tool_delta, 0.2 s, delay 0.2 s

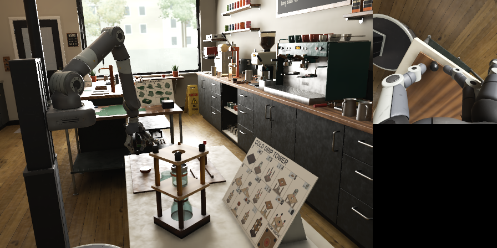R -321 604 1809, 3 100 3, 71 -5 70, 41, tips 0 -34 176, 30 124 157, 0 31 178, -30 125 157. Base. Camera 1427, -1 25 97, 100 4 0

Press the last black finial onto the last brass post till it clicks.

R500499507500500500484t500508500i500500500m500491500r500500500 B500500500
